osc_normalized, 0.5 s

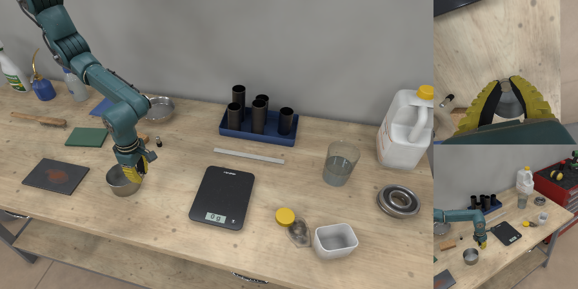R 217 -168 93, 1 0 -100, 0 -100 0, 18. Base. Camera 645 -653 824, -23 66 -72, 96 28 -5

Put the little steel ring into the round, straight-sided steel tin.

[-0.454, 0.069, -0.038, 0.000, 0.000, 0.000, 0.70, 0.000, 0.000, 0.000]
